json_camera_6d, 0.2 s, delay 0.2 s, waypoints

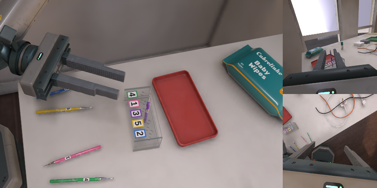R -142 206 288, -8 51 86, -40 77 -49, 128. L -50 -19 583, 96 27 -2, -24 83 -51, 32. Camera 1432, 7 -51 -86
{"right": {"position": [-0.142, 0.206, 0.288], "rotation": [0.912, 0.383, -0.148, -0.404, 0.771, -0.493], "gripper": 0.128}, "left": {"position": [-0.050, -0.019, 0.583], "rotation": [0.119, -0.495, -0.861, -0.244, 0.826, -0.508], "gripper": 0.032}}

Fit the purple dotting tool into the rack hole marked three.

{"done": true}
